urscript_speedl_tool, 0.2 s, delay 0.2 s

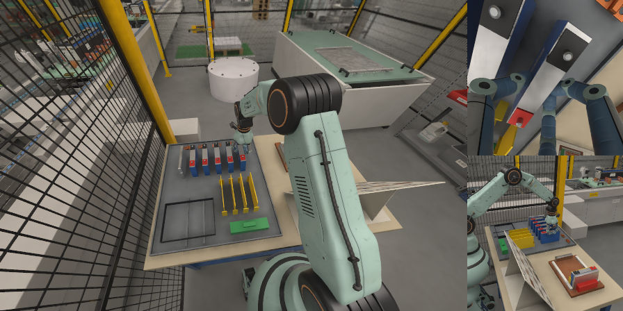R 46 615 537, 0 100 0, 99 0 14, 18, tips 0 -26 146, 6 11 141, -6 10 141. Base. Camera 705, 0 77 63, 100 0 0

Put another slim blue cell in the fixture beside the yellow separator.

speedl(in_tool([-0.004, 0.166, -0.162, -0.08, -0.01, 0.00]), a=5)
rq_move(250)
set_thumb([0.000, 0.000, 0.000])
set_index([0.010, -0.002, 0.006])
set_middle([-0.006, -0.007, 0.006])
set_base([0.000, 0.000, 0.00])
